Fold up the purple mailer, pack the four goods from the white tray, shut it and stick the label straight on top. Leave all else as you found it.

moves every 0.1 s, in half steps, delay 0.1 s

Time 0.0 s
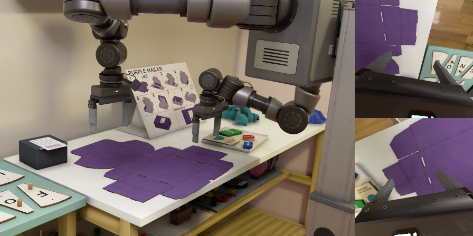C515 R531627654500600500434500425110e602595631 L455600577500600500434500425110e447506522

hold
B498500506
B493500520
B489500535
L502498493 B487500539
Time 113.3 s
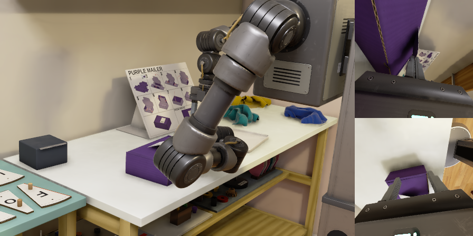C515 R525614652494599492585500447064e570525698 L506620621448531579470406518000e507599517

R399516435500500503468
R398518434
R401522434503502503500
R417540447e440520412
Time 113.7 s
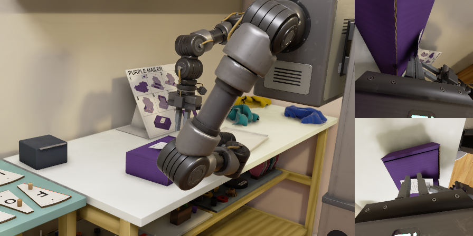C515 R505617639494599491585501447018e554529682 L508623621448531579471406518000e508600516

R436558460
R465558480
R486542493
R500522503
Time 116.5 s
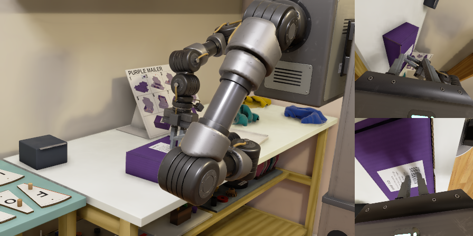C515 R505628622492599493584503447018e547537670 L506612580449532580471406519050e510590474

hold
hold
hold
hold
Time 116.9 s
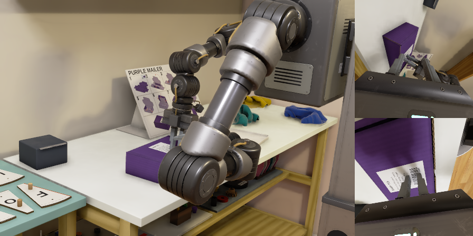C515 R505628622492599493584503446018e547538670 L506612581448532580471406519050e510590474

hold
L496502501
L494502502
hold
hold
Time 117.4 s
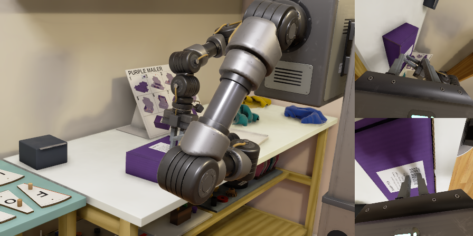C515 R505628622492599493584503446018e547538670 L506612581448532580471406518050e510590474

hold
R503476503
R508440509500500500540
R516418526498500501540
R536424543500500500540e525430555
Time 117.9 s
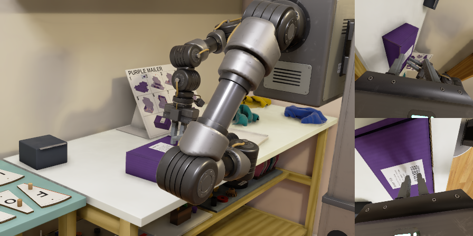C515 R505621624492599493584503446019e547535672 L505612581448532580471406519050e510590474

R549438558500500500540e537428563
R553448567500500500539e548438567
R556454571499500498500e557452569
R552460566e555466561
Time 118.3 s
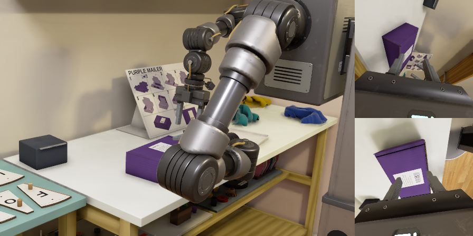C515 R515609635491599493584504446072e554522684 L505612581448532580471406519050e510589474

R534472542
R514488517
hold
hold
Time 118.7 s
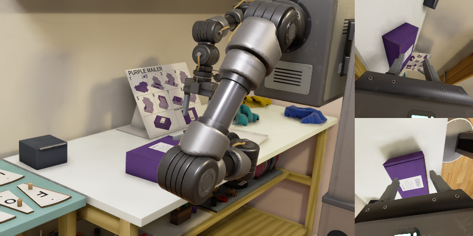C515 R520605643492599492584503446080e562517692 L506612581448532580471406519050e510590474

hold
hold
hold
R502500499
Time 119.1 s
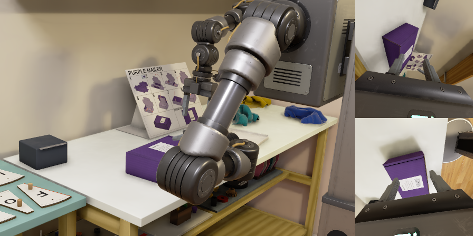C515 R520605642492599492584503446080e562517692 L505612581448532580471406519050e510590474

hold
hold
hold
hold
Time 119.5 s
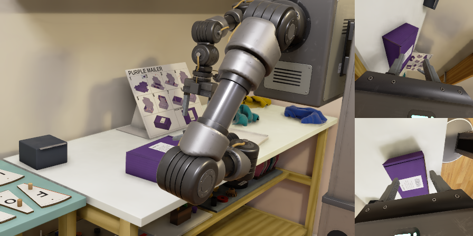C515 R520605642492599492584503446080e562517692 L505612581448532580471406519050e510590474

hold
hold
hold
hold
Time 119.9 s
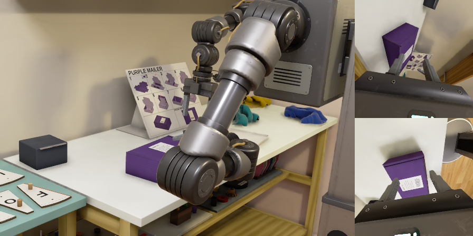C515 R520605642492599492584503446080e562517692 L505612581448532580471406519050e510590474

hold
hold
hold
hold
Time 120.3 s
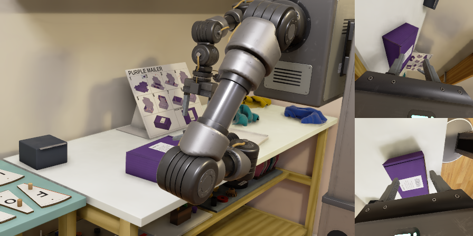C515 R520605642492599492584503446080e562517692 L505612581448532580471406519050e510590474

done
